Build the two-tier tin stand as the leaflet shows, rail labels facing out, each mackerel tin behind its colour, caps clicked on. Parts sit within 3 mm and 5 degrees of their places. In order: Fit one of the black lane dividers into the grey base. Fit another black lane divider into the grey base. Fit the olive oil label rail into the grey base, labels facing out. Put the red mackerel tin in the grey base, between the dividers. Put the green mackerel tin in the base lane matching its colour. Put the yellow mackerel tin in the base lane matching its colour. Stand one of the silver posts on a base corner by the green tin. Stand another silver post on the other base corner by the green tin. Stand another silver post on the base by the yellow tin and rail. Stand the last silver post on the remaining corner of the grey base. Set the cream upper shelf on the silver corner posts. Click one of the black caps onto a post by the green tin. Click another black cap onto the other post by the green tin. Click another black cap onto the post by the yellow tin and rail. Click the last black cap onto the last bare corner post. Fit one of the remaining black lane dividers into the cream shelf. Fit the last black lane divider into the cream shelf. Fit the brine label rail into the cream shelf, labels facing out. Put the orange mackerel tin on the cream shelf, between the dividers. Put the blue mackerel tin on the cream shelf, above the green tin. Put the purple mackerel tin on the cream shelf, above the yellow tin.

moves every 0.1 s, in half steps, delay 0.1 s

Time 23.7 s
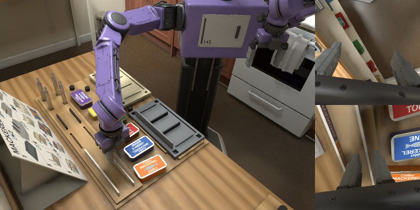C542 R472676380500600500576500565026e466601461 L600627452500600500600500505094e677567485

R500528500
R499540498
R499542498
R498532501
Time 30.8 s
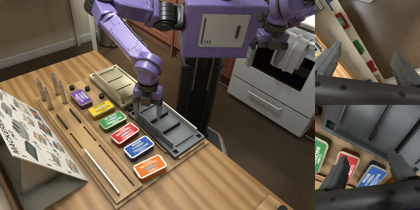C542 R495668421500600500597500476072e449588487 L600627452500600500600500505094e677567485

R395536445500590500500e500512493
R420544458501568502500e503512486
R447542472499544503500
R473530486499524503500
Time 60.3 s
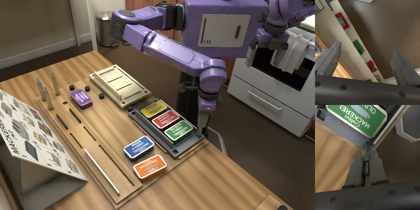C542 R545666412500600500508500600015e475596456 L600627452500600500600500505094e677567485

hold
R500500500500500500513
hold
hold
hold
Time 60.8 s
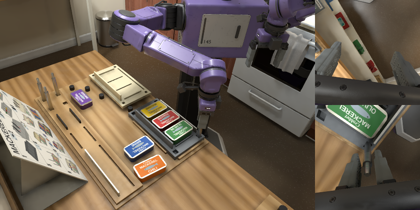C542 R545666412500600500508500600028e475596456 L600627452500600500600500505094e677567485

R500492500
R500480500
R500460500
R500444500
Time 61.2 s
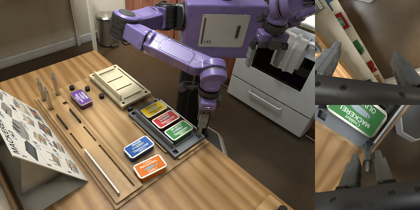C542 R545664412500600500508501600028e475596456 L600627452500600500600500505094e677567485

R494432501
R482426504e487472517
R452428511e463478532
R413436519e432488554
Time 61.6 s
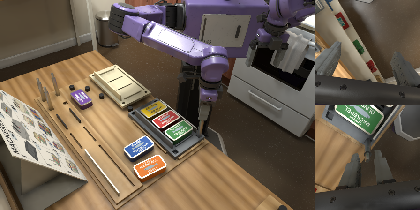C542 R544654413500600499508501600028e475591458 L600627452500600500600500505094e677567485

R375448526e409500573
R350460532e397516588
R338470535503500501506e396528598
R332478536
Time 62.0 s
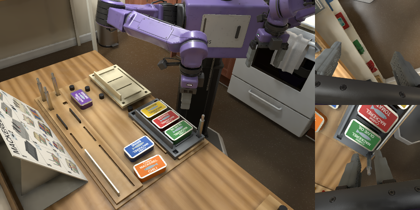C542 R526645416500600499508501600028e462590468 L600627452500600500600500505094e677567485

R332484536
R332490536
R330494537
R330498537
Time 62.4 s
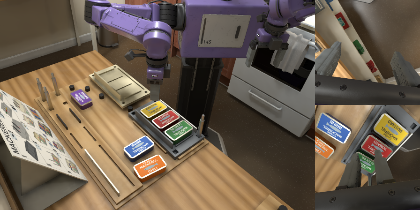C542 R500643422500600500508500600028e448596485 L600627452500600500600500505094e677567485

R328500539
R330502537
R330504537
R330508537
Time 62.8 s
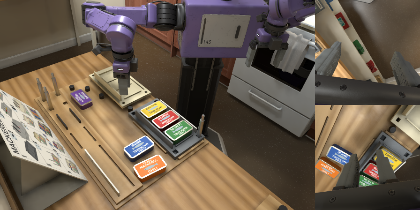C542 R477642427500600500508500600034e440606501 L600627452500600500600500505094e677567485

R328512539
R327514537
R327516537
R329518536
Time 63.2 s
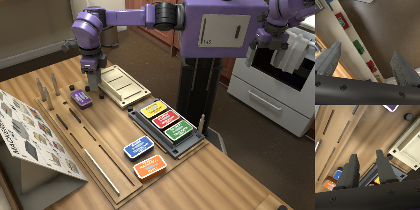C542 R447643434500600500508500600034e439615512 L600627452500600500600500505094e677567485

R330522537
R330526537
R333536538
R339544537
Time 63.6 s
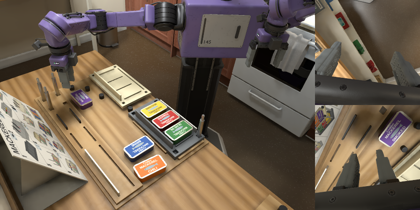C542 R421647440501600500508500600034e439620517 L600627452500600500600500505094e677567485

R362552532
R397554524
R436544514
R466528507
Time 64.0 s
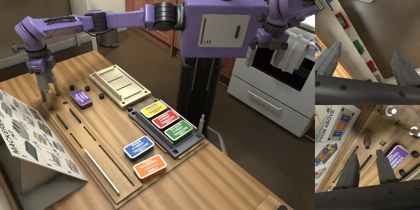C542 R401654445501600500508500600034e439620516 L600627452500600500600500505094e677567485

hold
hold
hold
hold
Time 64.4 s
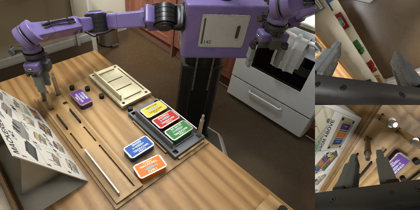C542 R398657445500600500508500600034e439621516 L600627452500600500600500505094e677567485

R500510500
R501522502
R499538503
R499548503e500504512
R498548501
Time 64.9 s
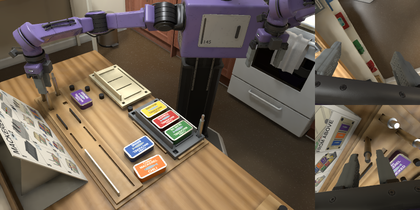C542 R398660445500600500508500600034e439622516 L600627452500600500600500505094e677567485

R500540500
R500524500
hold
R500504500
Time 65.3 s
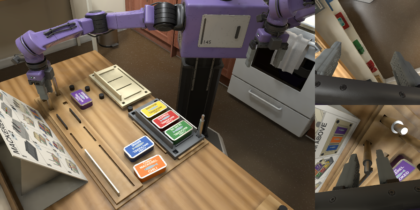C542 R398666445500600500508500600034e439622518 L600627452500600500600500505094e677567486

R500502500500500500466
hold
hold
hold
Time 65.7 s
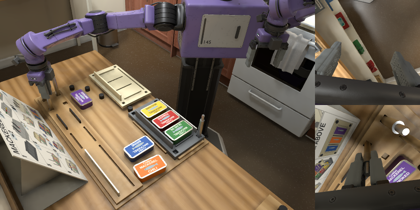C542 R398667445500600500508500600015e439622518 L600627452500600500600500505094e677567486

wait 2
R500486500
R503470501
R517448494
R536434487500502500500
R574430471500504500500
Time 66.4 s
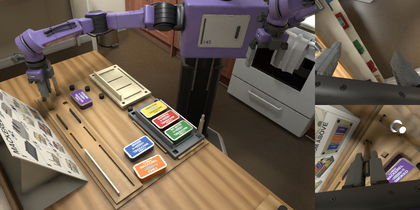C542 R398664445500600500508500600015e439621518 L600627452500600500600500505094e677567485

R606438458500506500500
R633448445500508500500
R647458441500508500500
R653464440501508497500
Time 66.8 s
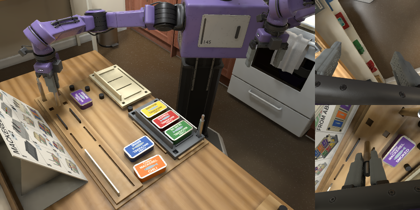C542 R411654439499600500511500599015e439619516 L600627452500600500600500505094e677567485

R656468440501510497500
R658472439501510497500
R660474438499510498500
R660476438499508498500
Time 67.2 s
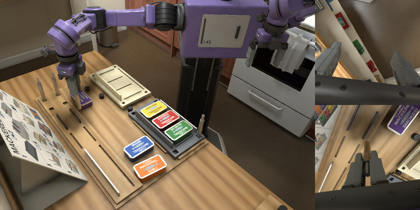C542 R435648430499600500516500599015e439614511 L600627452500600500600500505094e677567485

R658478437499510498500
R658480437500510500500
R658482437500510500500
R660484438500510500500
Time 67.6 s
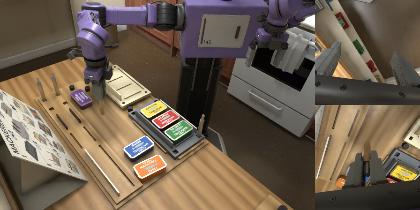C542 R459644419499600500521500598015e441606500 L600627452500600500600500505094e677567485

R660484438499510498500
R660486438499510498500
R658490437499510498500
R660496436499510498500e586452399
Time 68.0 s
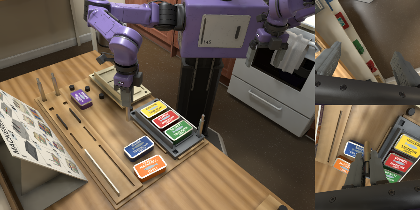C542 R483642409499600500526500597015e448595485 L600627452500600500600500505094e677567486

R658504437499508498500e592464402
R653520440499508498500
R641540443499508498500
R611568455
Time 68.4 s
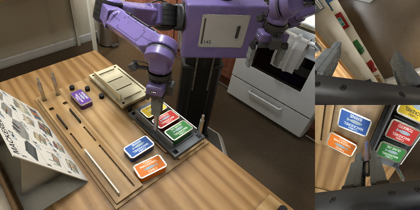C542 R508642399499600501530500595015e462588469 L600627452500600500600500505094e677567485

R577592469
R542596484e525538468
R518582491497502499500
R505554497
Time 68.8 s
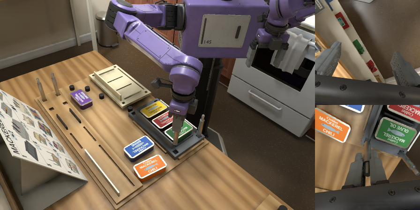C542 R522654393499600501533499594015e472590460 L600627452500600500600500505094e677567485

hold
hold
hold
hold
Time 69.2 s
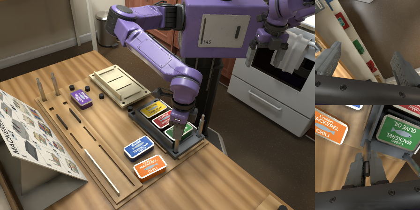C542 R523661393499600500533500594015e472593458 L600627452500600500600500505094e677567485

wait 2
R498504501501500497500
R498506501
R498510501
R499510498
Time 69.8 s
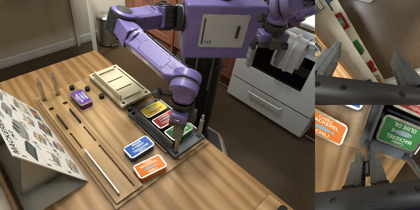C542 R523661393500600500533500594015e472594459 L600627452500600500600500505094e677567485

R500512500
R500512500
R500512500
R500512500
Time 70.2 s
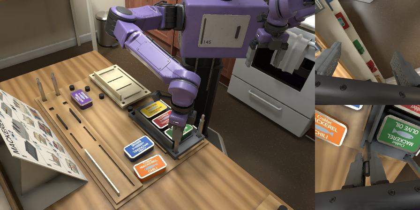C542 R523663393500600500534500594015e472595458 L600627452500600500600500505094e677567485

R500512500
R500512500
R500510500
hold
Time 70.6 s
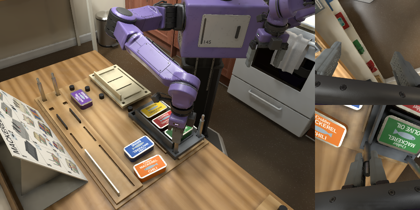C542 R523665393500600500534500594015e472595458 L600627452500600500600500505094e677567485

hold
hold
R500502500500500500513
hold
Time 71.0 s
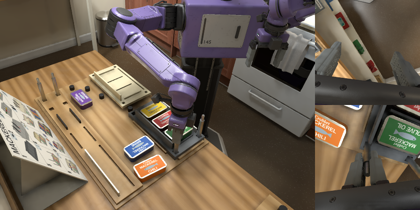C542 R523666393500600500533500594015e472595458 L600627452500600500600500505094e677567485

hold
hold
R501492502
R501478502
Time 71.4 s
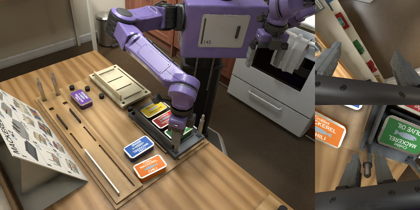C542 R523666393500600500534500594028e472596458 L600627452500600500600500505094e677567485

R500462500
R500444500e499482506
R495434503
R488428507501502502500
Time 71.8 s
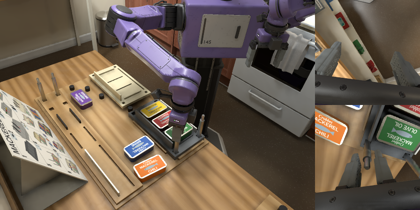C542 R523660393500600500533500594028e472594459 L600627452500600500600500505094e677567485

R464432522502504503500
R431436541503508505500
R398446559505512508500e431484567
R374456574504514510500e416496581
